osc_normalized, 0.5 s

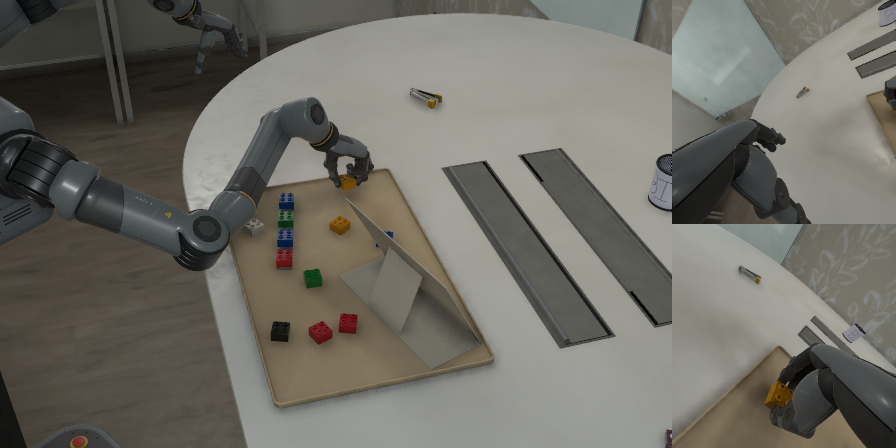R 679 -389 1104, 0 0 -100, 93 -38 0, 25, tips 16 26 123, 25 68 124, 6 68 124, -13 40 64. L 601 -84 1312, 0 0 -100, -100 0 0, 96, tips 17 13 122, 29 -106 123, 6 -107 125, -18 -107 121. Camera -498 -1458 2225, 57 54 -62, 68 -73 0

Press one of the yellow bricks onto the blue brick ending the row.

[-0.526, 0.270, 0.231, 0.000, 0.005, -0.480, 0.79, 0.001, 0.006, -0.005, -0.003, -0.007, -0.002, 0.000, -0.014, -0.008, 0.000, 0.000, -0.016, 0.000, 0.000, 0.000, 0.000, 0.000, 0.000, -1.00, 0.000, 0.000, 0.000, 0.000, 0.000, 0.000, 0.000, 0.000, 0.000, 0.000, 0.000, 0.000]
